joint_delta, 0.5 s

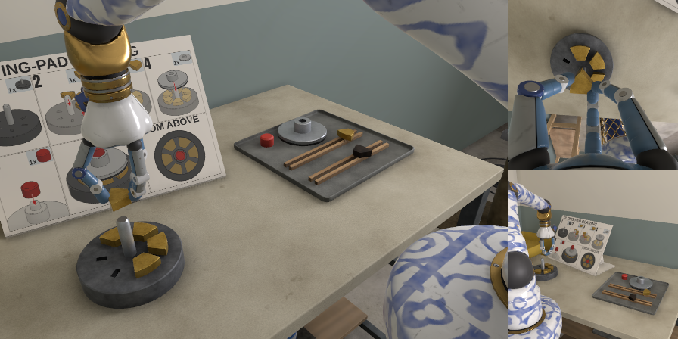R joints -54 50 -42 75 33 68 124, 541 284 134, -1 0 -100, -40 -92 1, 18, tips 0 -39 146, 5 2 147, -5 2 147. Torso joints 509. Base. Camera 27 452 479, 67 -52 -53, -62 -78 -3

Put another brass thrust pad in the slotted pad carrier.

R492574525421520492566506t500516496i479489485m520490486
